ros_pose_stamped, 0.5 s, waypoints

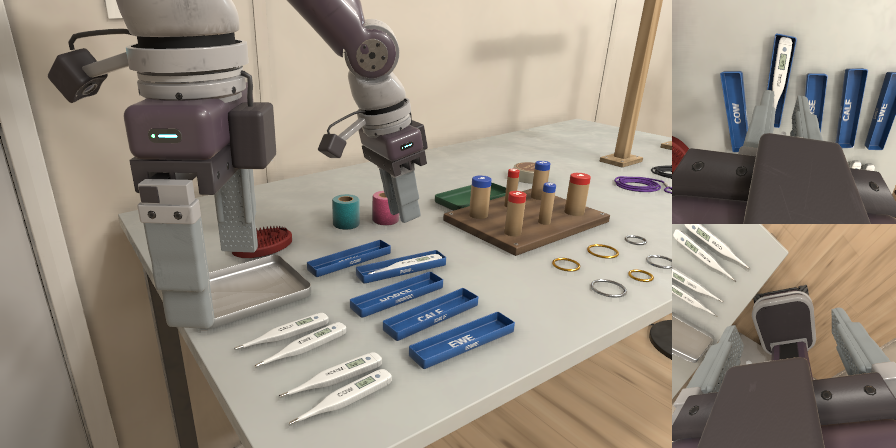R 493 -71 991, 0 0 -100, 0 -100 0, 94. L 626 311 885, 21 10 -97, 48 -88 1, 22. Camera 622 -385 1168, -12 91 -41, 99 12 -2
right_pose: {position: {x: 0.4930, y: -0.0712, z: 0.9908}, orientation: {x: 1.000, y: 0.000, z: -0.001, w: 0.001}}
right_gripper: {position: 0.0940}
left_pose: {position: {x: 0.6261, y: 0.3108, z: 0.8849}, orientation: {x: -0.963, y: -0.245, z: -0.114, w: 0.025}}
left_gripper: {position: 0.0217}

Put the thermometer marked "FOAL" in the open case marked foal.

finished: true
